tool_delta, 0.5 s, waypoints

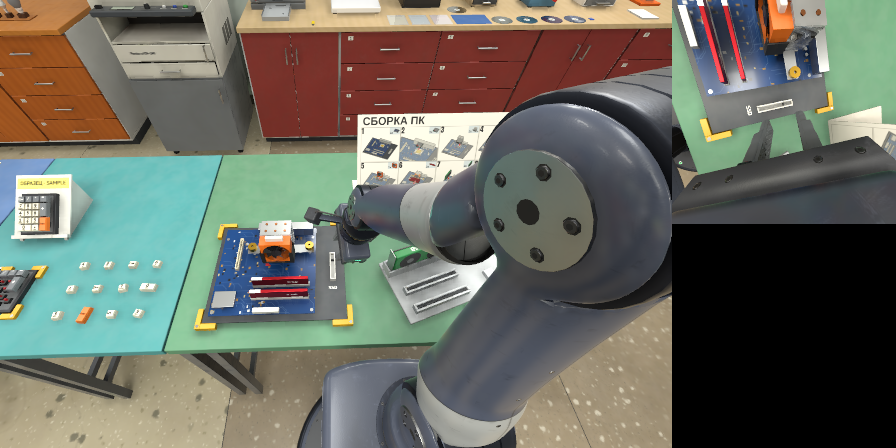R 9 566 377, -23 93 29, -13 -32 94, 36. Base. Head 0 52. Camera 688, 0 79 62, 100 0 0

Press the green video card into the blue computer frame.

R310500461542512483500 B500500500
